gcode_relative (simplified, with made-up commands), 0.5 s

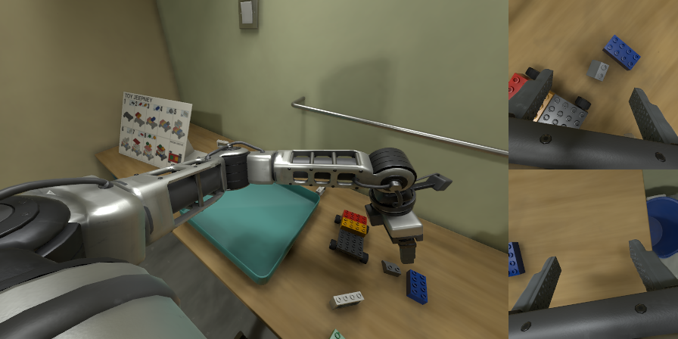R 444 -350 872, 42 1 -91, 0 -100 0, 78. L 479 -88 873, 21 -41 -89, -89 -45 0, 87. Base. Head 35 38. Camera 111 49 1245, 64 45 -62, 57 -82 0

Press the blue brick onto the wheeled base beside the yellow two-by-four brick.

T1 G91 G1 X0.0 Y0.2 Z0.4
T2 G91 G1 X-7.4 Y-64.8 Z-33.9 A-0.3 B-0.2 C-18.2 S87.4
